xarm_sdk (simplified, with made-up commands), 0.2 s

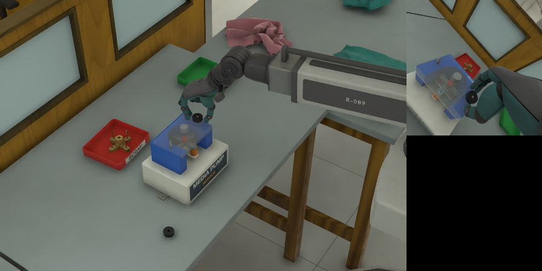R 671 99 176, -1 -1 -100, 98 21 -1, 37, tips 15 21 122, 23 73 123, 6 74 122, -8 31 78, -18 32 70. Base. Camera -128 1194 1337, 43 -60 -67, -82 -57 -2
arm.set_servo_cartesian([670.8, 99.4, 176.1, -179.1, 0.6, 102.1])
arm.set_gripper_position(341)
arm.move_thumb(14.9, 21.3, 121.6)
arm.move_index(23.2, 73.3, 122.7)
arm.move_middle(6.2, 74.1, 122.3)
arm.move_ring(-8.5, 31.2, 78.2)
arm.move_little(-18.2, 32.1, 70.1)
base.move(0.0, 0.0, 0.0)

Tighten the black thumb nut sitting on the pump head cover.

arm.set_servo_cartesian([671.3, 99.3, 177.2, -179.8, 0.4, 128.6])
arm.set_gripper_position(342)
arm.move_thumb(14.8, 20.6, 121.6)
arm.move_index(23.2, 73.2, 122.7)
arm.move_middle(6.2, 74.4, 122.3)
arm.move_ring(-8.5, 31.2, 77.3)
arm.move_little(-17.7, 32.5, 70.3)
